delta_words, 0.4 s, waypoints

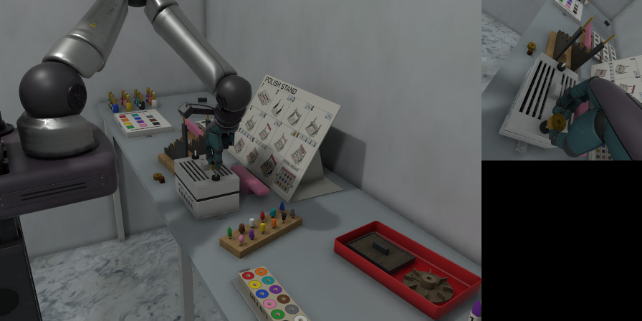R -60 450 1013, 0 100 0, -29 0 96, 19, tips 15 28 124, 24 63 125, 6 63 125, -10 43 56, -22 42 51. Base. Camera 599, 0 40 92, 100 -1 0

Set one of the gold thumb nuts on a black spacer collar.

R down 10 near 1 tipaway 0 close 15t502516495i498490497m500493497r500500500l501499501 B500500500
